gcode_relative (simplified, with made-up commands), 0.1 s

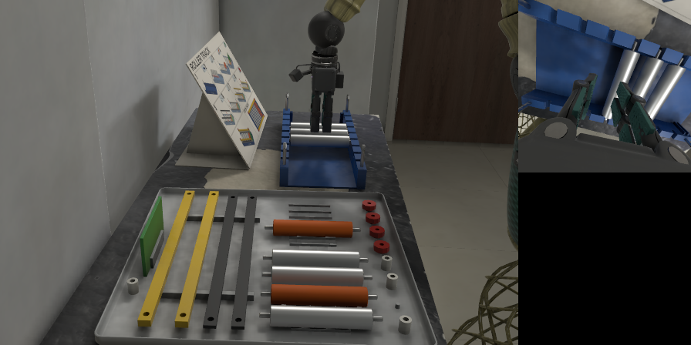R 545 -364 866, 0 0 -100, -7 -100 0, 36. Base. Camera 720 989 1335, -1 -91 -41, -100 1 1

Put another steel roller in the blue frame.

G91 G1 X2.9 Y22.9 Z1.3
